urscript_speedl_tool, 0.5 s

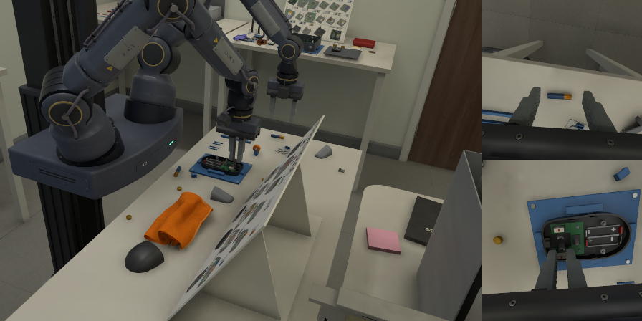R 29 573 1030, 0 100 0, -93 0 37, 12. L 176 546 1276, 0 100 0, 96 0 -29, 56. Base. Camera 1413, 4 49 87, 100 -7 0

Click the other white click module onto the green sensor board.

speedl(in_tool([0.001, 0.001, 0.023, 0.00, -0.01, 0.01]), a=5) # right
rq_move(255) # right
speedl(in_tool([0.000, 0.000, 0.000, 0.00, 0.00, 0.00]), a=5) # left
rq_move(126) # left
set_base([0.000, 0.000, 0.000])
